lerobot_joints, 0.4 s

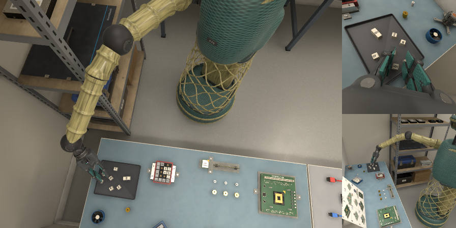R joints 104 1 7 48 45 -53 79, 1043 -31 49, 17 67 -73, 97 -26 -1, 28. Torso joints 635. Base. Camera 874 268 1109, -26 -21 -94, -62 78 0
{"j1.pos": 104.1, "j2.pos": 0.7, "j3.pos": 7.5, "j4.pos": 48.0, "j5.pos": 44.9, "j6.pos": -52.9, "j7.pos": 78.7, "grip.pos": 25, "t1.pos": 634.8, "forward.pos": 0.0, "left.pos": 0.0, "turn_left.pos": 0.0}

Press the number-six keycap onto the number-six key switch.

{"j1.pos": 103.5, "j2.pos": 0.8, "j3.pos": 7.6, "j4.pos": 47.6, "j5.pos": 45.0, "j6.pos": -52.6, "j7.pos": 78.4, "grip.pos": 25, "t1.pos": 634.8, "forward.pos": 0.0, "left.pos": 0.0, "turn_left.pos": 0.0}
